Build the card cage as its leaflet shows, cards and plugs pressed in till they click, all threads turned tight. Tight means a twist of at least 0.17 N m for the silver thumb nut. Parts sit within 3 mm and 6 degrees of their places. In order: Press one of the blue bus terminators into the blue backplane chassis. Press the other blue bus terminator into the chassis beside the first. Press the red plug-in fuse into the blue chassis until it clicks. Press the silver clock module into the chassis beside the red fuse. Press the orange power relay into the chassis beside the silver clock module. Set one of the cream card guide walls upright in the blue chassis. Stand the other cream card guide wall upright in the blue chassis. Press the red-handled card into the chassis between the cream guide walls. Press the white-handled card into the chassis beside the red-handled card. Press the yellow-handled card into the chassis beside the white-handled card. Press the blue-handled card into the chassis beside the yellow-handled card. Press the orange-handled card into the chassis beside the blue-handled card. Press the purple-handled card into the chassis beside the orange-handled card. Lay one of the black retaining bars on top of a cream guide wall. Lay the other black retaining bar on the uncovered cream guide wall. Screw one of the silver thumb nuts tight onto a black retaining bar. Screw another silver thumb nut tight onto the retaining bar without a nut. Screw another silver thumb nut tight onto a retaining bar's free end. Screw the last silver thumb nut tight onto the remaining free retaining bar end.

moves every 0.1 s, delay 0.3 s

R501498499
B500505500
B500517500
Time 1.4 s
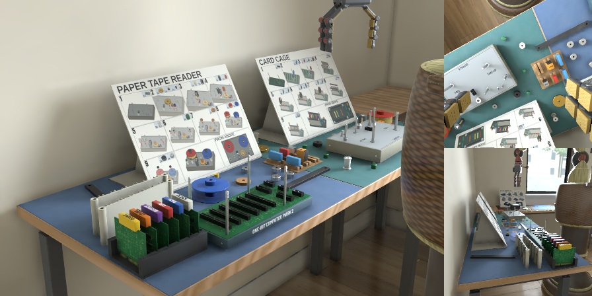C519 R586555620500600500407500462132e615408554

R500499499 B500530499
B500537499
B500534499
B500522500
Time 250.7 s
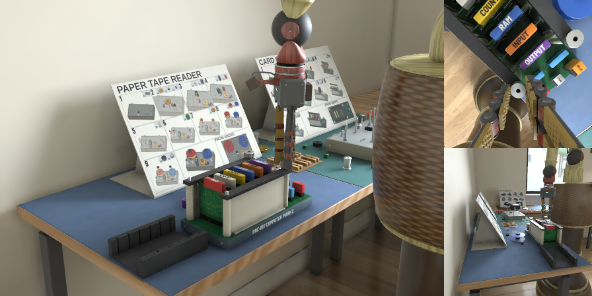C519 R535600530500600500494500600023e561429525

R502498500500500500507
hold
hold
hold
hold
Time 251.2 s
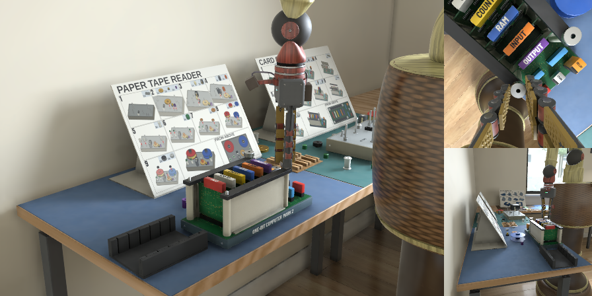C519 R535600530500600500496500600024e561429525

R500499500500496500500
R501499500500477500500
R501498500500456500500
R501498500500445500500
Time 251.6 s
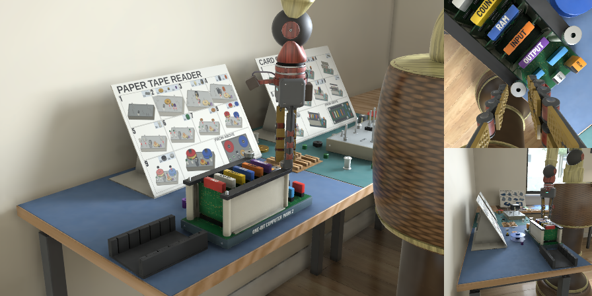C519 R535600530500600500496500600030e561429525

R501498501500443500500
R502499501500442500500
R502499501500442500500
R501499500500442500500
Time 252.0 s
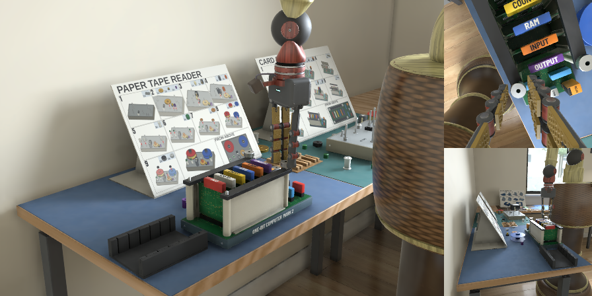C519 R535600530500600500439500579030e561429525

R501498500500442500500
R501498500500442500500
R501498500500442500500
R501499500500443500500
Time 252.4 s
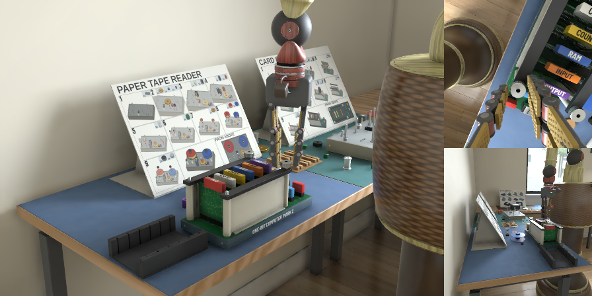C519 R535600530500600500400500508030e560429525

R501499500501443500500
R501498500501442500500
R501498500500442500500
R501499500500442500500
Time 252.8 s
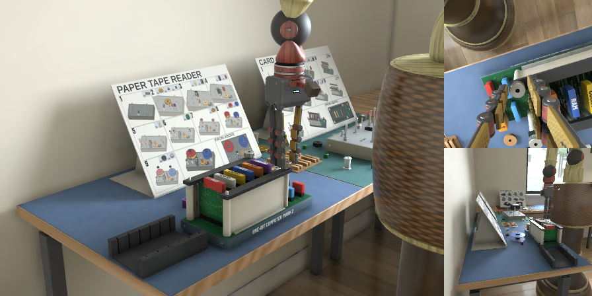C519 R535600530500600500427500432030e560429525

R501499500500442500500
R502498500500442500500
R502498500500442500500
R501498500500442500500
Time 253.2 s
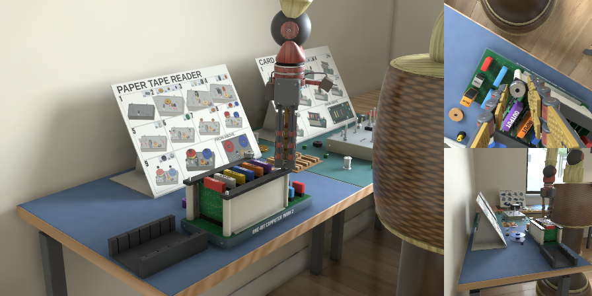C519 R534600530500600500502500400030e558429525

R501499500501442500500
R501498500501443500500
R502498500500443500500
R501499500500442500500
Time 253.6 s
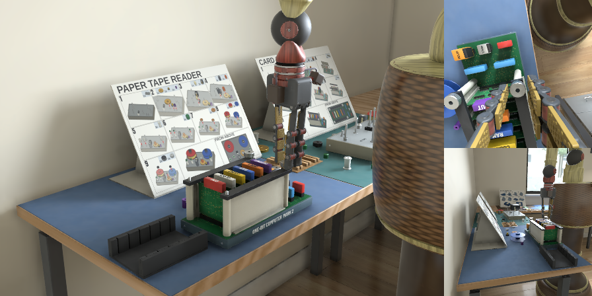C519 R535600530500600500575500434030e558428525

R501499500500442500500
R501498500500442500500
R502498500500442500490
R503499500500442500500
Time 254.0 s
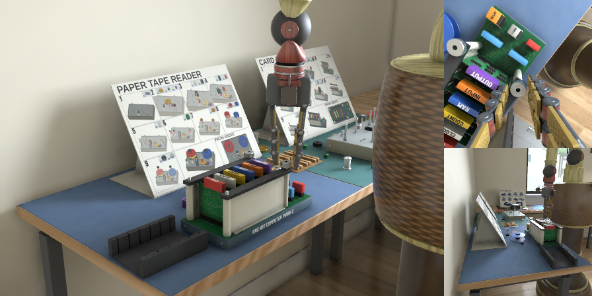C519 R535600530500600500599500511030e556428525

R502499500500446500500
R501499500500466500500
R500498501500490500500
R501498500500521500500
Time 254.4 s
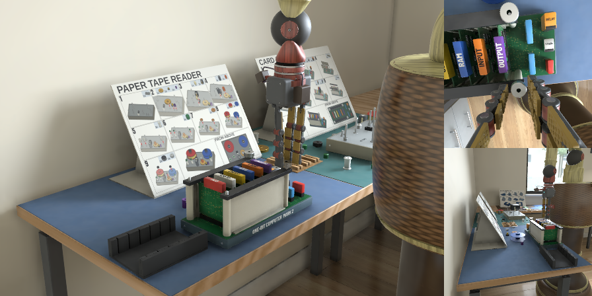C519 R535600530500600500559500581030e554428526

R501498500500545501500
R501498500500556501500
R501498500500558500496
R501498499500558500500
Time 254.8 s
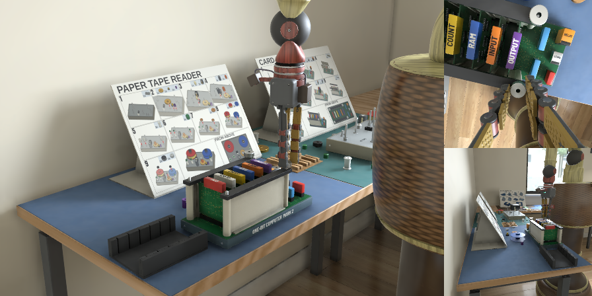C519 R535600530501600500552500585023e553428526

R501498499500558500500
R501498499500558500500
R501498500500558500500
R501498500500558501500
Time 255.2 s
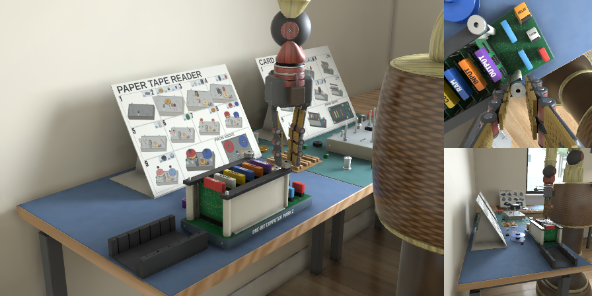C519 R535600530500600500598500521023e553427526

R501498500500558501500
R501498500500558500500
R501498500500558500500
R501498500500558501500
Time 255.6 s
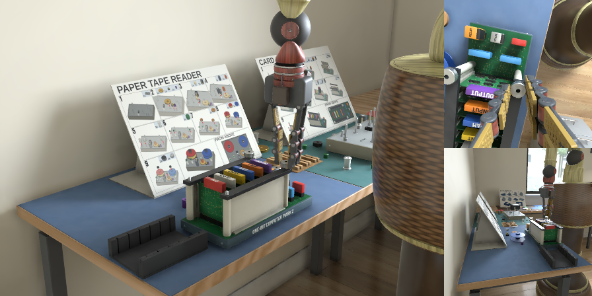C519 R535600530500600500575500433023e553428526

R501498500500558501500
R501498500500558501500
R501498500500558501500
R501498500500558501500
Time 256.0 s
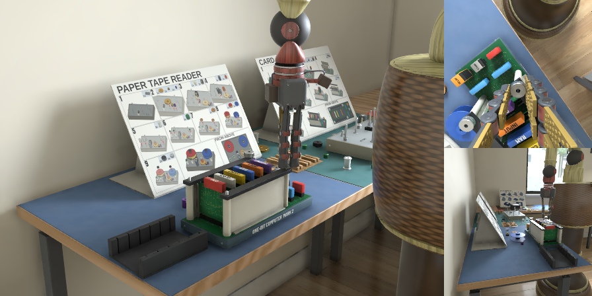C519 R535600530500600500501500400023e554428526

R501498500500557501500
R501498500500557501500
R501498500499558501500
R501498500499558501500
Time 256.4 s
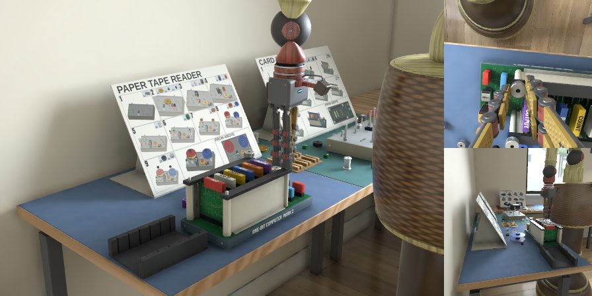C519 R535600530500600501434501425023e555428526

R501498500500558501500
R501498500500558500500
R501498500500558500500
R501498500500558501500
